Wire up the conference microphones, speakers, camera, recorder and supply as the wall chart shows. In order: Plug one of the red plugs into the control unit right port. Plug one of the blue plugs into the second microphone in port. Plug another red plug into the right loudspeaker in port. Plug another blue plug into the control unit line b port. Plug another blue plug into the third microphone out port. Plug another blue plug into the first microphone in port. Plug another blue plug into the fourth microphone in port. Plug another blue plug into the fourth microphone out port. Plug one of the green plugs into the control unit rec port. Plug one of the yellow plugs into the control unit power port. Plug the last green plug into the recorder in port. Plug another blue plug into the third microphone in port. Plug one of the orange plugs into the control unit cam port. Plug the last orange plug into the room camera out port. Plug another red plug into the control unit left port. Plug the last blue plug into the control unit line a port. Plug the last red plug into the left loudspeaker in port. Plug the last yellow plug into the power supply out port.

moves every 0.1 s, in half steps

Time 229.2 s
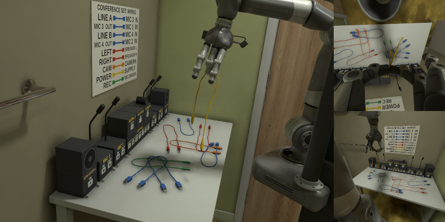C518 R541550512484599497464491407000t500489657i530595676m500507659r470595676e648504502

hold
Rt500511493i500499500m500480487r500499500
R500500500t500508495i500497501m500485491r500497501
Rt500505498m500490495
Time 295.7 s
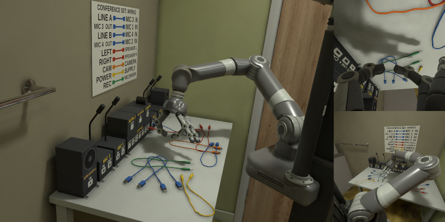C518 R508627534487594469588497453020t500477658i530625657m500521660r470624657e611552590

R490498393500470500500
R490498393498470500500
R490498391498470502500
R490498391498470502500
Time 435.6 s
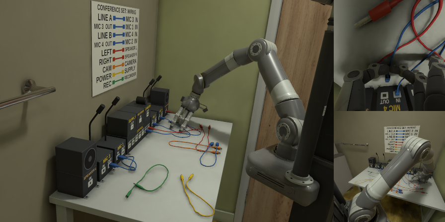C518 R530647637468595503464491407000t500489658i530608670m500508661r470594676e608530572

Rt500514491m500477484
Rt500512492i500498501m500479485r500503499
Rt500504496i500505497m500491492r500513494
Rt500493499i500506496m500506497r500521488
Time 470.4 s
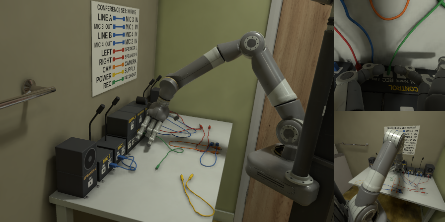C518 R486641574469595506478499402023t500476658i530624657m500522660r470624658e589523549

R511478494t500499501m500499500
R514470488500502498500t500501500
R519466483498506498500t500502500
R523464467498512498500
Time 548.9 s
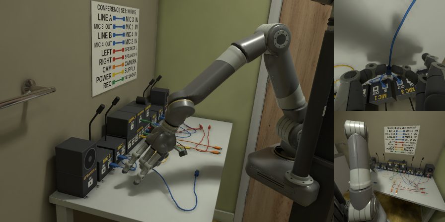C518 R487637482465593507445486417009t500482658i530594677m500514660r470595676e587515502

R411502473502468500500
R417504473504472499500
R426510483507478497500
R439514489509486497500
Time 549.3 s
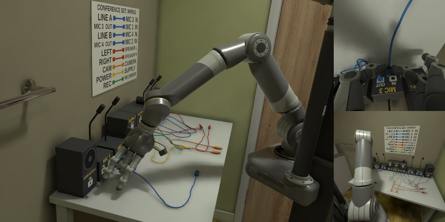C518 R468638477466594503464490407009t500482658i530594676m500514660r470595676e573524502

R456514495510494498500
R470512500510498498500
R481510503508500499500t500510495i500499500m500483491r500499501
R490506501t500506497i500498501m500489494r500498501
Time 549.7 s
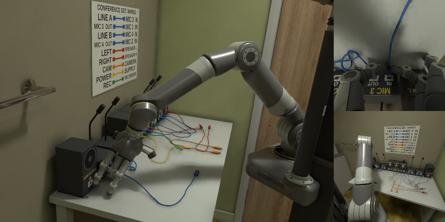C518 R460642477469595509467498406009t500482658i530594677m500514660r470595676e566531499

R498502502i500499500
Rr500499500
Ri500501500r500501500
R500500500
hold
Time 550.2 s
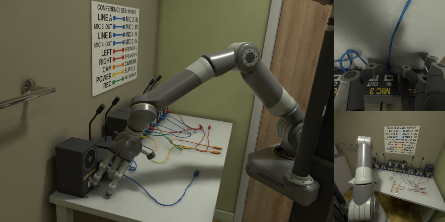C518 R460642477468594509467498406009t500482658i530594677m500514660r470594677e565531499

hold
R498498500
R496498501502500500500
R493500503
R491500505502498502500
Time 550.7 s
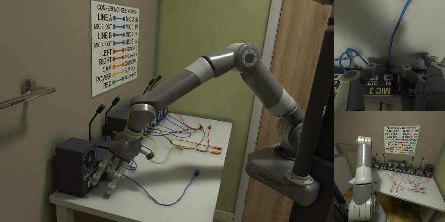C518 R459642477468594510467499406009t500482658i530594677m500514660r470594677e565532498

R491498507502494502500
R491498507500492502500
R493498505500492502500t500507496i500501499m500487493r500500499
R495498505500494500500t500509496m500485492
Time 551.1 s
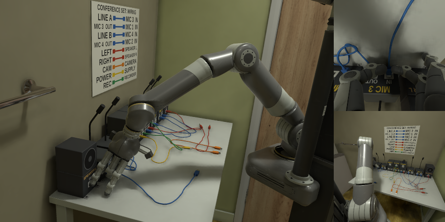C518 R457642478466594509472499404009t500482658i530594677m500514660r470594677e564532500

R495498503500496500500t500510495m500483491
R495500503t500511494m500481489r500501500
Rt500513493m500479488
Rm500478487
hold
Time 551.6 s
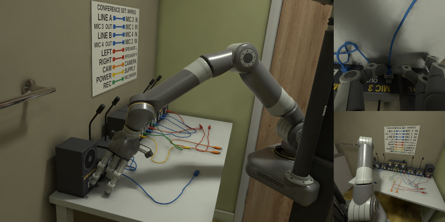C518 R457642478466594508474499403009t500482658i530595676m500514661r470595676e564532500

hold
R496500501t500519488m500471479
R494500501500498500500t500520487m500469477
R492500501500494500500m500468477
R488500500500492500500
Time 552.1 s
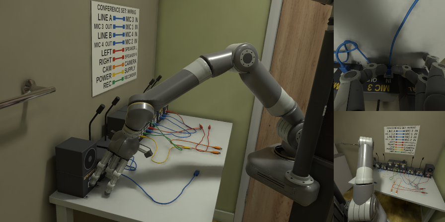C518 R456641478466594508476499403008t500483658i530595676m500514661r470594677e564532501

R486502500498490500500
R482502501498490500500
R479502503500492500500
R479504503
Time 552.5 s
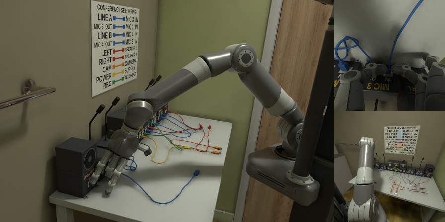C518 R456641479466594506481499402008t500482658i530595676m500514661r470594677e563533502

hold
hold
hold
hold
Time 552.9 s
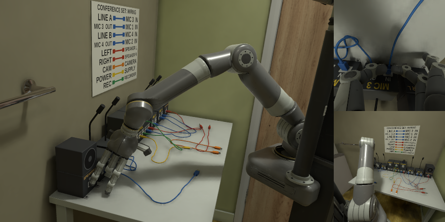C518 R455641479466594506481500402008t500482658i530595676m500514661r470595676e563533502

hold
Rm500470478
R486504500t500510494m500484491
R490502501500498500500t500499500m500499500
R496502499500500500500t500498500m500501500
R502500498t500497500m500503500
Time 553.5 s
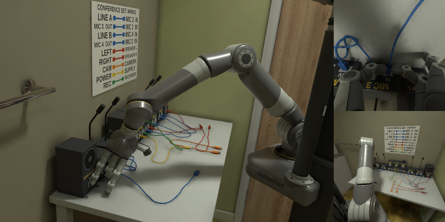C518 R455641479466594507480500402010t500481658i530595676m500515661r470595676e563533502

R507504497496502499500
R507508493494506499500t500498500
R507508493
R505506495496502499500
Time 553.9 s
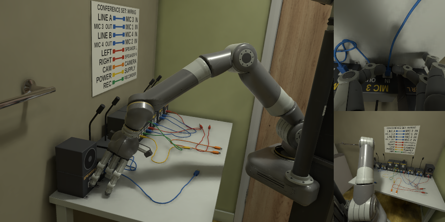C518 R456642478466594506478498403014t500479658i530595676m500517661r470595677e564533502

R502506498
hold
Rt500499501
hold
Rt500505500i500530481m500495499r500530480
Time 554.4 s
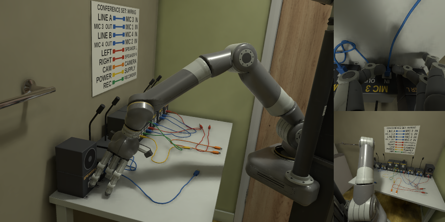C518 R457642477466594505477497403015t500479658i530595676m500517661r470595676e564533502

R502504500502502500500t500506500m500494499
R500504500504502499500t500501500m500494499
R500504498504502499500m500495500
R500502498504502499500m500495500
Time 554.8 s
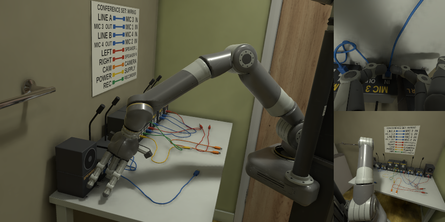C518 R457642477467594508476500403006t500481658i530624658m500511660r470623658e563533500

Rt500504498m500495497r500501500
R500500502t500513493i500497503m500484489r500496503
R495498503t500520488i500493506m500475480r500493506
R490498502t500522486i500492506m500472478r500493506
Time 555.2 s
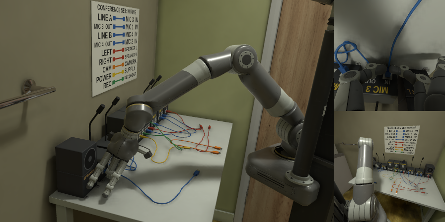C518 R457642478468594510475501403004t500482658i530622659m500509659r470621660e563534500

R481498503i500492506r500492506
R473496506i500492506m500471478r500492506
R471494506t500522486i500492505r500492506
R469494507i500492505r500492505
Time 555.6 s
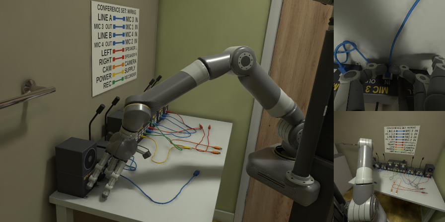C518 R456643478469595510474502404003t500482659i530612667m500508659r470612667e562535499

R469494507t500523486i500492505m500471478r500492505
R469494507i500492505r500492505
Rt500523485i500492505r500492505
Rt500524485i500492504m500471477r500492505
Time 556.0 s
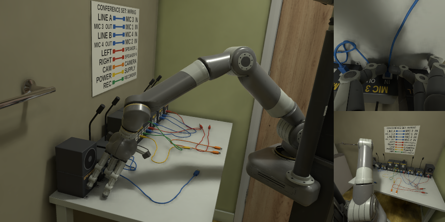C518 R456642478469594510473502404003t500482659i530603673m500508660r470609669e561535499

hold
hold
R471496508t500522487i500501499m500474480r500494503
R473496508t500512492i500513493m500488490r500504498
